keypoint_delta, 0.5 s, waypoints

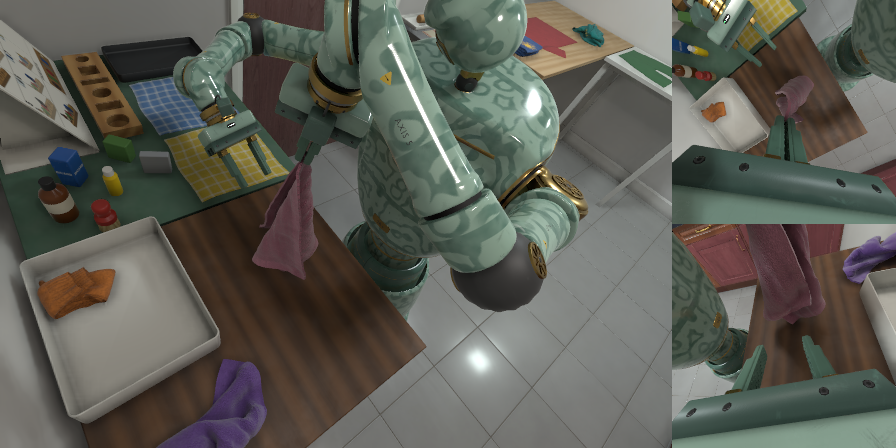R -56 549 530, 59 62 -51, -69 6 -72, 51. L 30 348 396, -13 98 17, 97 17 -19, 3. Base. Camera 716, 17 78 61, 98 -21 0

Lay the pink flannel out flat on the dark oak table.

R516503483507497516517496507 L500500500491500492510499509 B500500500
